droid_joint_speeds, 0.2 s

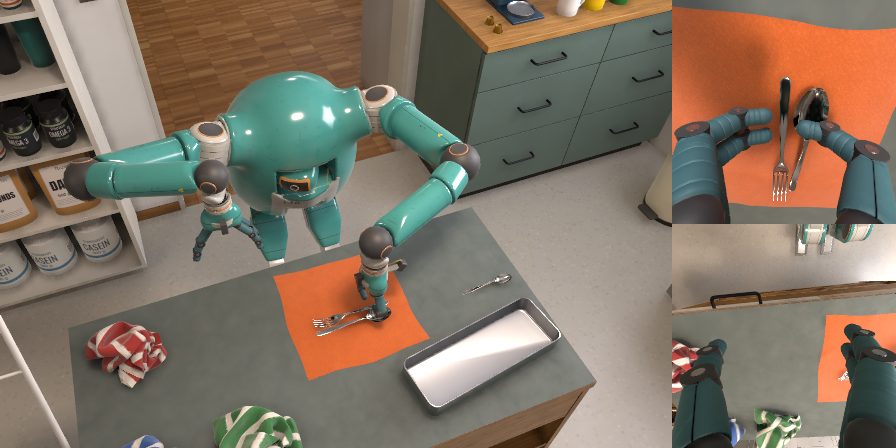R joints 119 95 -63 131 118 -98 -23, 360 -252 1006, 0 0 -100, 0 100 0, 126, tips 0 -75 146, 12 74 147, -12 74 147. L joints 121 45 -85 87 -79 84 70, 537 47 881, 0 0 -100, 100 5 0, 24, tips 0 22 130, 12 -20 131, -12 -20 131. Torso joints 384. Base. Camera 1274 -280 2101, -62 20 -76, 32 95 -1

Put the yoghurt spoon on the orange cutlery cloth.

[0.00, 0.00, 0.00, 0.00, 0.00, 0.00, 0.00, 0.00, 0.000, 0.000, 0.000, 0.000, 0.000, 0.000, 0.000, 0.000, 0.000, 0.08, 0.05, 0.05, 0.00, 0.08, 0.10, -0.03, 0.81, 0.000, 0.000, 0.000, 0.000, 0.000, 0.000, 0.000, 0.000, 0.000, 0.000, 0.000, 0.000, 0.00]
